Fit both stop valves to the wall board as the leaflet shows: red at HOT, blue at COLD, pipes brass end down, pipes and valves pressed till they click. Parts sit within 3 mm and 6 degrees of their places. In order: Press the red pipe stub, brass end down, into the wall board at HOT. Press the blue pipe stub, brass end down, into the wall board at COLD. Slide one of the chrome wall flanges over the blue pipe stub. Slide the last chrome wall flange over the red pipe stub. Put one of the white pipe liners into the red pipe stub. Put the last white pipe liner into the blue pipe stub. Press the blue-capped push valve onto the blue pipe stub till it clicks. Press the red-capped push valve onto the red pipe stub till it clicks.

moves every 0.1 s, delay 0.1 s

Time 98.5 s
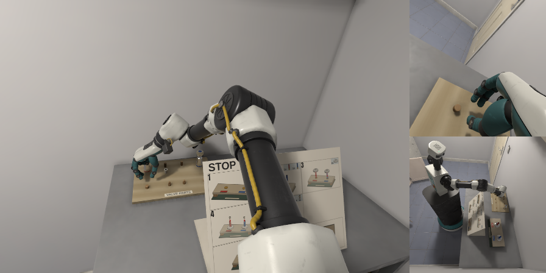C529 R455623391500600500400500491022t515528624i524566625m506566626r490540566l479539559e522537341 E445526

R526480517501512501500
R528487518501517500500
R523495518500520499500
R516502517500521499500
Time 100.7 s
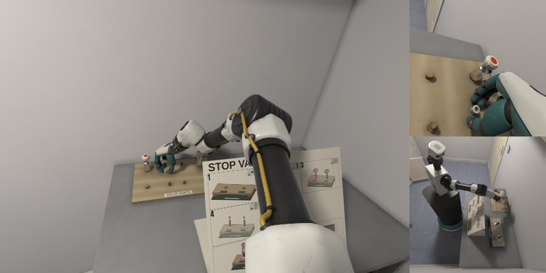C529 R469629407500600500409500541022t515528624i524566625m506566626r490540566l479539560e532542342 E445526

hold
Rt500505500i500495500m500494500
Rt500505500i500495500m500494500
Rt500505500i500495500m500494500
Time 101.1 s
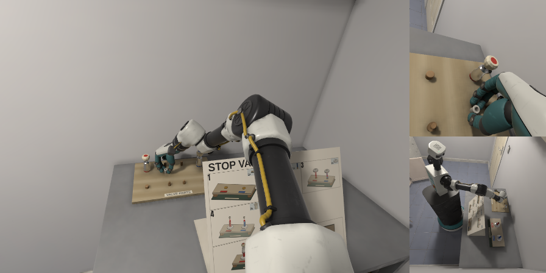C529 R469629407500600500409500541011t515533625i524560626m506559626r490540566l479539560e532542342 E445526

Rt500505500i500494500m500494500
Rt499500500i500494500m500499499
hold
Rt500504498i499500499m500497498r500500499
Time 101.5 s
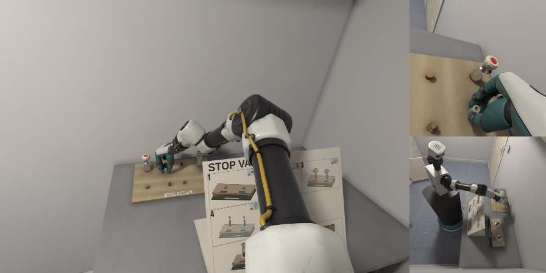C529 R469629407500600500409500541005t515535625i524554626m506555626r490540566l479539560e532542342 E445526

Rm500496499r500500498l500500499
Rt501505499m500497500
Ri500499500l500500499
hold
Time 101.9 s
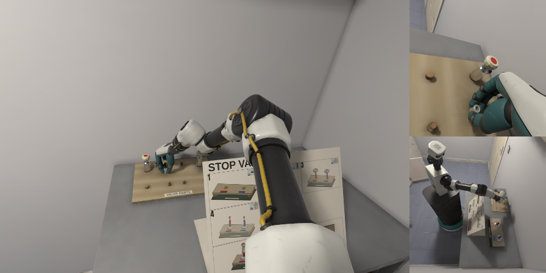C529 R469629407500600500409500541004t516536625i523556625m507555626r490540565l479539559e532542342 E445526

hold
hold
R501489498
R501481498501499500500
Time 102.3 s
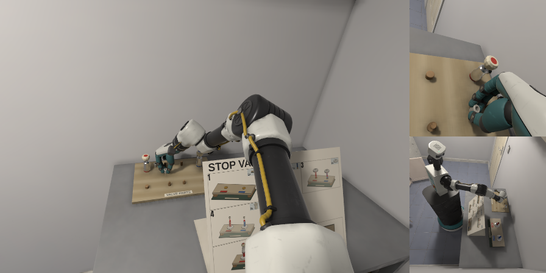C529 R469629407500600500409500541004t516536625i524555626m507555626r490540565l479539558e532542342 E445526

R503475496501494500500
R506477494500488498500
R510481493500483497500
R511486492500481497500
